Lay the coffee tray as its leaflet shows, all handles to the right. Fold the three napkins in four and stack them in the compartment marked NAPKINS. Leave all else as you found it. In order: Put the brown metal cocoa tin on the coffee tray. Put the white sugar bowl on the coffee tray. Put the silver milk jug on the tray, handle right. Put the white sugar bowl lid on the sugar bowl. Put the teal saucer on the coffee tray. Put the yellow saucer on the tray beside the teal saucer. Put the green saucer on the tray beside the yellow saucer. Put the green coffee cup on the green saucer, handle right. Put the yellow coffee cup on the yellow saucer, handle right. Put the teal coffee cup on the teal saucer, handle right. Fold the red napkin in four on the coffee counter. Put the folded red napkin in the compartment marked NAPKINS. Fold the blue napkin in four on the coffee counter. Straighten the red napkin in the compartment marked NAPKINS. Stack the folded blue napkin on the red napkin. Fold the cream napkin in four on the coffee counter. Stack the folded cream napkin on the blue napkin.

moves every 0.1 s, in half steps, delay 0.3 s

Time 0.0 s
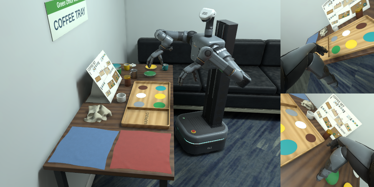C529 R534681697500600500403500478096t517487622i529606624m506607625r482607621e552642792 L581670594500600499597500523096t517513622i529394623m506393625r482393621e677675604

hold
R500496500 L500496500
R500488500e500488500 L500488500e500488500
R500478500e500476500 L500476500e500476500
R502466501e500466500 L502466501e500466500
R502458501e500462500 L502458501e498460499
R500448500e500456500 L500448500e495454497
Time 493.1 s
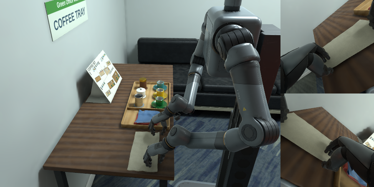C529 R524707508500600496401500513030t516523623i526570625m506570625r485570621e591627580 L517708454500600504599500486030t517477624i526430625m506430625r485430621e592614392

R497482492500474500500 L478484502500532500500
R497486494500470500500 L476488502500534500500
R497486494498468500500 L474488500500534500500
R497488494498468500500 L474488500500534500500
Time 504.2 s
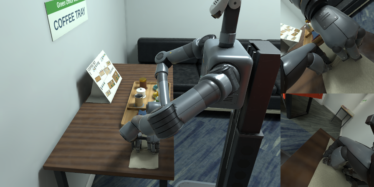C529 R519713479504600499487500401003t516534624i524550625m506557625r487549622e538627582 L496713482504600499486500401001t517466624i524451624m506445624r487452621e519608399

hold
Lt501488496
hold
L500508500
hold
hold
L500506498
R500508502
hold
R500506502
L500508500
hold
hold
L500506498
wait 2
R501496504 L500496498
R501482504 L500484498
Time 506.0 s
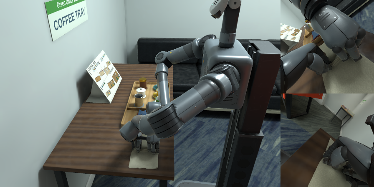C529 R519713479504600499487500401003t516534624i524550625m506557625r487549622e538627581 L496713482504600499486500401001t517466624i524451624m506445624r487452621e519608399

R500468500m500494498 L498468500t501489497
R502460500 L498458502
R500456502 L500454500
R500454500i499493497 L500452500
R500454500 L498452500
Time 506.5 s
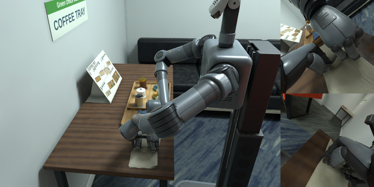C529 R519709479505600499486500401002t516535624i524550625m506558626r487549622e537625583 L496710482504600499486500401000t517465623i524451624m506445624r487453621e520606398

R500452500 L498454500
R500452500 L500454500e505472493
R500454502 L500452500
R502454502 L500452500
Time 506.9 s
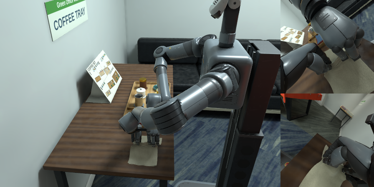C529 R519699479505600499486500401002t516536624i524551625m506558626r487549622e536619585 L496699482504600499486500401000t517465624i524451625m506445624r487453621e521600394

R500452500 L500452500
R500452500 L500452500
R500454500 L500452500
R500454502 L498454500
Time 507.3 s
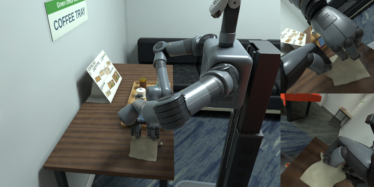C529 R519688479505600499486500401002t516536624i524551625m506558626r487549622e535613587 L495689482504600499486500401000t517465624i524451625m506445624r487453621e523594392

R501454504 L501452504
R501454508e500460510 L499454508
R502456514 L500456514e501478504
R502460524 L502460522
